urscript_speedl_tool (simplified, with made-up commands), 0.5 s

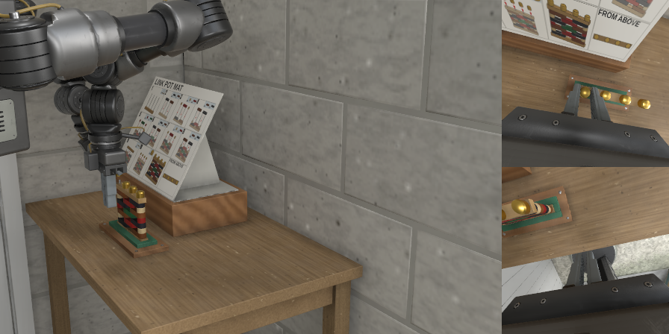R -309 429 1297, 0 100 0, 54 0 -84, 7. L -340 421 1532, 39 89 26, 54 1 -84, 19. Camera 589, 0 26 96, 100 1 0

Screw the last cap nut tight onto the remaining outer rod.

right: speedl(in_tool([0.000, 0.000, 0.000, 0.00, 0.00, 0.00]), a=5)
right: rq_move(235)
left: speedl(in_tool([-0.003, 0.003, 0.009, 0.00, 0.00, 0.01]), a=5)
left: rq_move(234)
